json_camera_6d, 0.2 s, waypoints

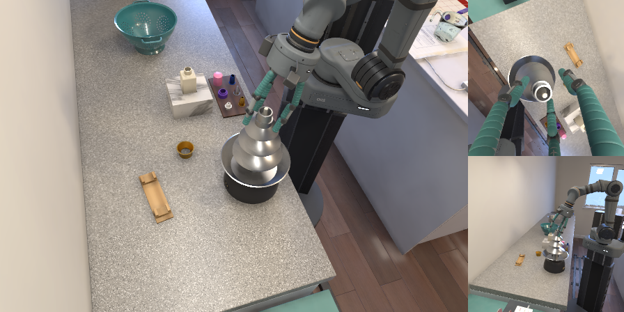R 65 -93 840, -36 69 63, -76 18 -63, 75. Base. Camera 912, 8 -59 -80
{"arm": {"position": [0.065, -0.093, 0.840], "rotation": [0.545, 0.700, -0.462, -0.758, 0.175, -0.628], "gripper": 0.075}, "base": [0.000, 0.000, 0.000]}

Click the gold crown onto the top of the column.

{"arm": {"position": [0.061, -0.114, 0.812], "rotation": [0.546, 0.700, -0.461, -0.758, 0.178, -0.628], "gripper": 0.075}, "base": [0.000, 0.000, 0.000]}
